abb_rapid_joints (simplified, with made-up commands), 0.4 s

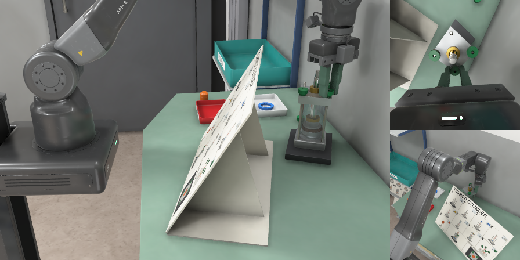R joints -3 51 54 0 75 67, 702 -29 177, 0 0 -100, 89 45 0, 22. Torso joints 502. Base. Camera 373 -956 531, 1 90 -44, 100 -2 -2
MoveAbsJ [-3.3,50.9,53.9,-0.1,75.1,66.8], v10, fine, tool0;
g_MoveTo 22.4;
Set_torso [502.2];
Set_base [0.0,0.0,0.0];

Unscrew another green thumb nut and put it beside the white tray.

MoveAbsJ [-3.3,50.9,53.9,-0.1,75.1,11.3], v10, fine, tool0;
g_MoveTo 0.0;
Set_base [0.1,0.1,0.0];
